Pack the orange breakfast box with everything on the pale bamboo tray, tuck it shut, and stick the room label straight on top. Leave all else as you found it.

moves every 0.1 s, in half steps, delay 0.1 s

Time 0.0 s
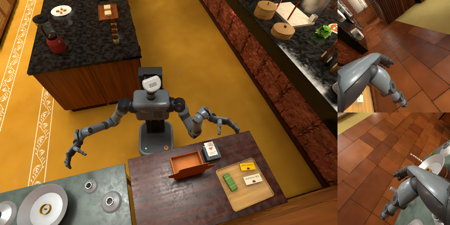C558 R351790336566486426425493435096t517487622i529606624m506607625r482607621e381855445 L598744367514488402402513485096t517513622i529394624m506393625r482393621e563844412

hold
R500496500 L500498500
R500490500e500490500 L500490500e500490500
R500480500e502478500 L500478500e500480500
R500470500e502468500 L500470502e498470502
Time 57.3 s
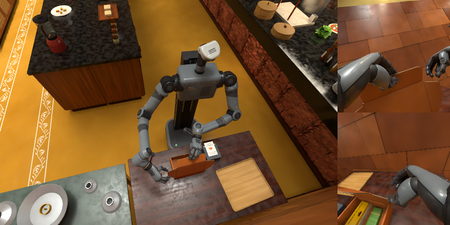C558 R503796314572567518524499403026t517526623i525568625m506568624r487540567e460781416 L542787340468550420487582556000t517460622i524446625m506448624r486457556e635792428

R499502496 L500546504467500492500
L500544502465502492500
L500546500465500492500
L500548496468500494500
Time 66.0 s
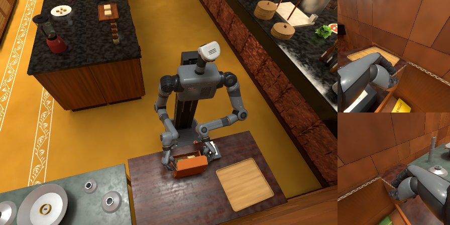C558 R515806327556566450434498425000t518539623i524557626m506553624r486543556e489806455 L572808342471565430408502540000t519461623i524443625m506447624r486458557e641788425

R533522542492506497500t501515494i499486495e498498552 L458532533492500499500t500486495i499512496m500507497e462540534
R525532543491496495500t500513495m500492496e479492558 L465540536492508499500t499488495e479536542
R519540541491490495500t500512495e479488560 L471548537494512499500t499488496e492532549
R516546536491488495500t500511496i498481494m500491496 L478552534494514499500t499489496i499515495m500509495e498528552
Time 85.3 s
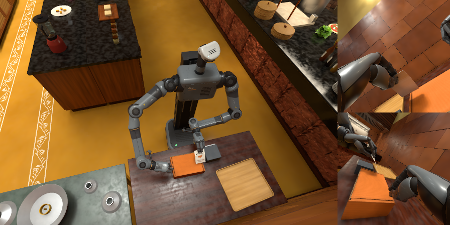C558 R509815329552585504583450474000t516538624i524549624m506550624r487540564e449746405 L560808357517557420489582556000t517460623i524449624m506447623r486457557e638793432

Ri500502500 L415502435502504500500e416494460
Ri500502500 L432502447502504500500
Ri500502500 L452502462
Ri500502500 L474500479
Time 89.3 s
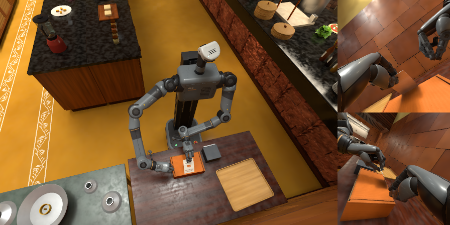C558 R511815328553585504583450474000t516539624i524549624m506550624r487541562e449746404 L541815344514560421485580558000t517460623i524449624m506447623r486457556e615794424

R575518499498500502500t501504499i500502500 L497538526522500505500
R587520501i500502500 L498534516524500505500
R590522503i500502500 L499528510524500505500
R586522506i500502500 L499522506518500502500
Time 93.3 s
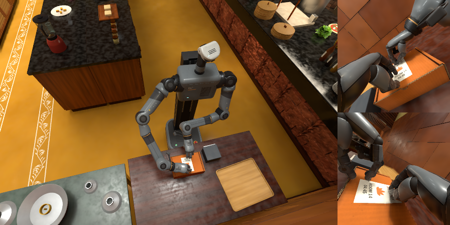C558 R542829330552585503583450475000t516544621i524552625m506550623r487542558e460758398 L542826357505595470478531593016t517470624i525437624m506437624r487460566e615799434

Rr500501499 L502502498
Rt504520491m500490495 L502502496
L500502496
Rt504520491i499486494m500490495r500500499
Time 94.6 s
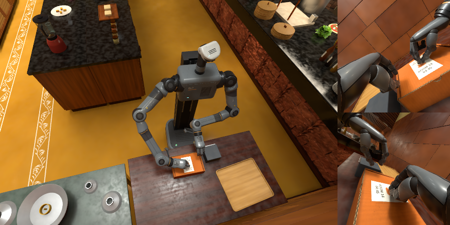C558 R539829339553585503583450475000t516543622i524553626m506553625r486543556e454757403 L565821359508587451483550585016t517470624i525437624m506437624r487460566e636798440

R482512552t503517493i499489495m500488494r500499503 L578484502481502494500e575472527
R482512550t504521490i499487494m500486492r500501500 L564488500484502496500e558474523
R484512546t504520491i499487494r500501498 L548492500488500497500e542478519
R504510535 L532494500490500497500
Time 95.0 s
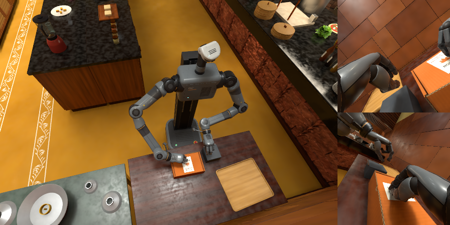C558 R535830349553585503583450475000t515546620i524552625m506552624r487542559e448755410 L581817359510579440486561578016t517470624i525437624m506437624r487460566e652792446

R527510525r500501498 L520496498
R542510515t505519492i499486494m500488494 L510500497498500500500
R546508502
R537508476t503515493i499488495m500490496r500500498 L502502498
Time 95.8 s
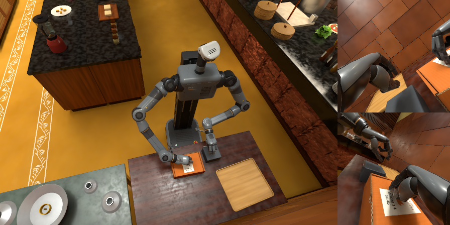C558 R546829343553585504583450475000t516545621i524553625m506551624r486544555e453757404 L585816360511577437487564575016t517470624i525437624m506437624r487460566e657790448

R504508432i500499499r500498504
R484510450t501503499i500496498m500497499r500498505
R462510467t502513495i499492496m500493496r500499503 L498500498
R446510481t504522491i499487495m500487493r500500501
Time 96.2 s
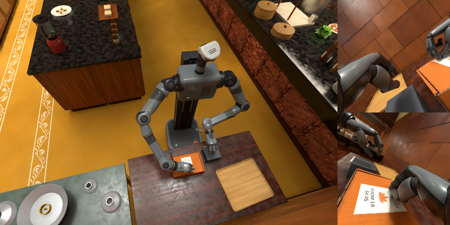C558 R546829331553585504583449475000t516543621i524552625m506554625r487542559e461758397 L585817359511577437487564576016t517470624i525437624m506437624r487460566e657790448

R447510491i499487494r500501498
R464510496
R484510498i499486494m500486493r500501497
Rt503512495i499487496m500486494
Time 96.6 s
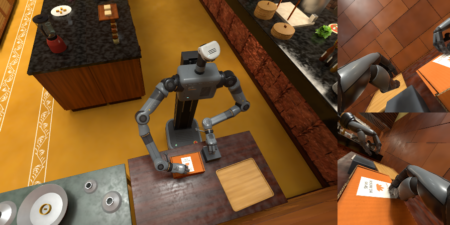C558 R538829329553585504582449475000t515548620i524552625m506553625r486543558e460758398 L585816359511577437487564576016t517470624i525437624m506437624r487460566e656790448

Rt502504498i499492498m500490497r500501498 L500502498
R494506499t502500500i500495499m500493498r500501498 L500500498t500502500i500497500m500497500
R492482499t501492501i500505501m500503500r500499501 L504494497t500508500i501492500m500491500
R488454501502502502500t500476502i502525504m500515500r500497506 L510488497t500513500i501486500m500486500
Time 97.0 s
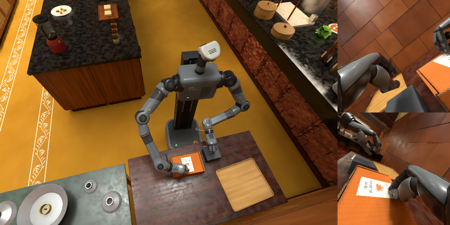C558 R537828329553585504583450475000t515543622i524551625m506552626r486544556e460757398 L585816359511577437487564576018t517471624i525436624m506436624r487460566e657790448

R469432508500506496500t499465501i503533502m500534500r500497510 L516480498t500517500i502483500m500483500
R441430521499510492500t500469500i503528500m500529500 L524474501t500515500i501485500m500486500
R416444528499514488500t501482499i502517498m500519499r500500505 L526468501i501491500m500491500
R406462529500516486500i501510497 L526468499
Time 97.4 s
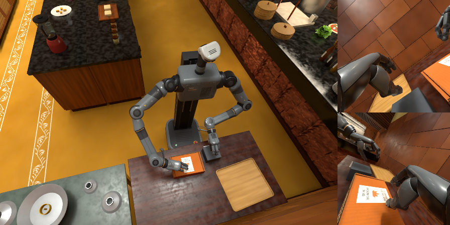C558 R528815332556583500579447470054t515511623i526580628m506582626r487540565e451749404 L589812359511577437487564576055t517488624i527417625m506417624r487460566e660788449

R400470530500516486500t501499500i500504497m500502499r500500501 L527468495e526478501
R400472530500516486500 L527470495
R400470530500516484500i500499499e467458552 L525472497
R408472529500514486500e476460545 L520478500
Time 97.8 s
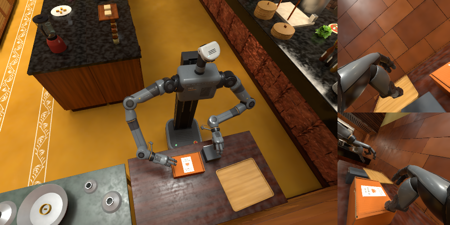C558 R507808338563577492569439461062t516507623i527586625m506585625r487540566e439742418 L595805358511577437487564576060t517491624i527415625m506415624r487460566e665783450

R427478521501512490500t501501501i500499500 L516484500
R450488516501508492500 L510490499
R473494507 L504496497
L502498498
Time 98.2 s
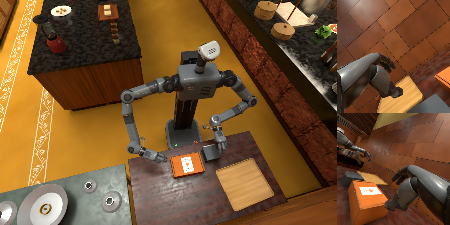C558 R493803342568572487562434456061t517508624i527585625m506585625r487540566e436736426 L597802358511577437487564576060t517491624i527415625m506415624r487460566e667780451

hold
hold
hold
R498500502 L498500500
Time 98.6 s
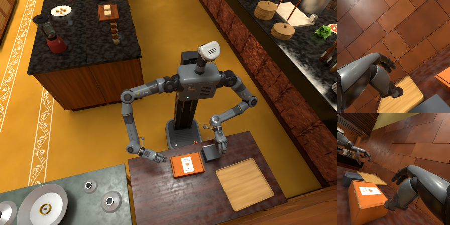C558 R493803342568572488562434456060t517509624i527585625m506585625r487540566e435735426 L598801358511577437487564576060t517491624i527415625m506415624r487460566e668780451

hold
hold
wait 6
R502500500 L502500500
hold
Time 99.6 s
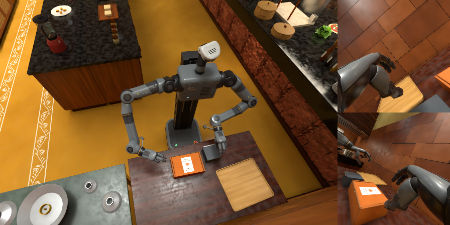C558 R493803342568572488562434456060t517509624i527585625m506585625r487540566e435735426 L597802358511577437487564576060t517491624i527415625m506415624r487460566e667780451

hold
hold
hold
hold
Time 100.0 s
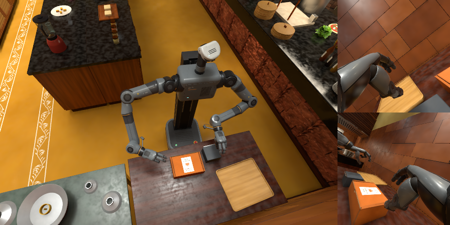C558 R493803342568572488562434456060t517509624i527585625m506585625r487540566e435735426 L598802358511577437487564576060t517491624i527415625m506415624r487460566e668780451

done
